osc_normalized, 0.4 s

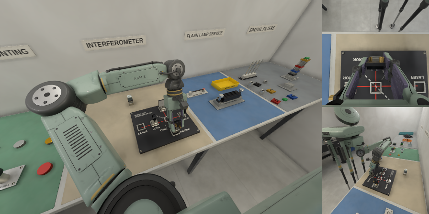R 484 -202 83, -37 1 -93, 0 100 1, 39. Base. Camera 232 -29 493, 67 -25 -70, -35 -94 0

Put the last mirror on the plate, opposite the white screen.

[-0.003, 0.011, -0.110, 0.000, 0.000, 0.000, 0.98, 0.000, 0.000, 0.000]
